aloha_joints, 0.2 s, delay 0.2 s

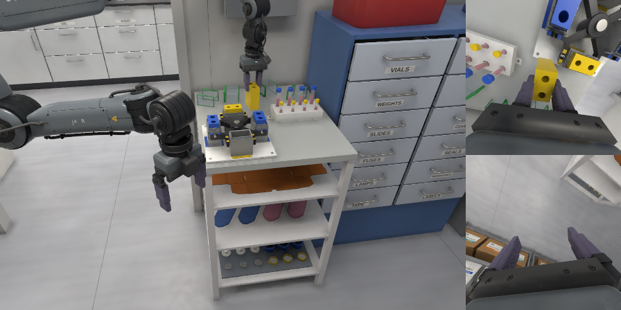R joints 20 -7 -41 82 36 -104 6, 463 15 176, 0 0 -100, 0 100 0, 94. L joints 27 101 -82 103 -35 -1 -119, 189 601 159, -1 -1 -100, -53 -85 1, 36. Torso joints 654. Base. Camera 915 -310 679, -54 60 -59, 74 67 -1
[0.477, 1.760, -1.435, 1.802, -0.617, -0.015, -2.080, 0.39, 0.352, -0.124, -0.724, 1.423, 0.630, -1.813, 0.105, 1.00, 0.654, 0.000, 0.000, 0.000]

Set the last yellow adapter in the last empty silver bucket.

[0.616, 1.688, -1.214, 1.881, -0.978, -0.078, -1.394, 0.00, 0.352, -0.123, -0.724, 1.423, 0.631, -1.813, 0.105, 1.00, 0.654, 0.000, 0.000, 0.000]
